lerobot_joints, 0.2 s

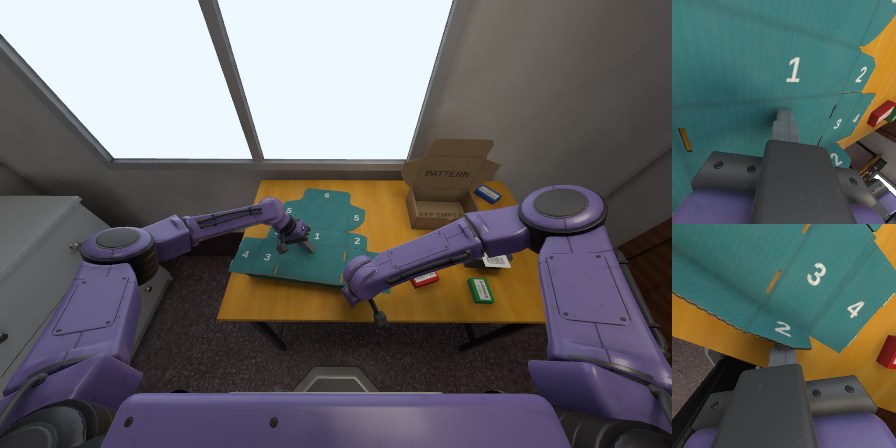R joints 98 25 54 122 -94 -72 86, 370 -64 795, 19 -1 -98, 60 -79 12, 0. L joints 79 33 71 74 -43 -59 32, 542 90 775, -8 -50 -86, -14 -85 51, 0. Torso joints 742. Base. Head 0 52. Camera 120 0 1452, 62 0 -78, 0 -100 0
{"right_j1.pos": 98.2, "right_j2.pos": 24.5, "right_j3.pos": 53.7, "right_j4.pos": 121.5, "right_j5.pos": -94.0, "right_j6.pos": -71.6, "right_j7.pos": 86.4, "right_grip.pos": 0, "left_j1.pos": 79.4, "left_j2.pos": 32.6, "left_j3.pos": 71.2, "left_j4.pos": 73.9, "left_j5.pos": -43.5, "left_j6.pos": -59.1, "left_j7.pos": 31.6, "left_grip.pos": 0, "t1.pos": 741.9, "forward.pos": 0.0, "left.pos": 0.0, "turn_left.pos": 0.0, "pan.pos": 0.1, "tilt.pos": 51.9}

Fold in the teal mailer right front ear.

{"right_j1.pos": 95.4, "right_j2.pos": 31.6, "right_j3.pos": 56.3, "right_j4.pos": 116.4, "right_j5.pos": -94.4, "right_j6.pos": -64.7, "right_j7.pos": 86.3, "right_grip.pos": 0, "left_j1.pos": 77.0, "left_j2.pos": 30.6, "left_j3.pos": 71.1, "left_j4.pos": 70.7, "left_j5.pos": -43.7, "left_j6.pos": -58.6, "left_j7.pos": 29.8, "left_grip.pos": 0, "t1.pos": 748.4, "forward.pos": 0.0, "left.pos": 0.0, "turn_left.pos": 0.0, "pan.pos": 0.1, "tilt.pos": 51.9}
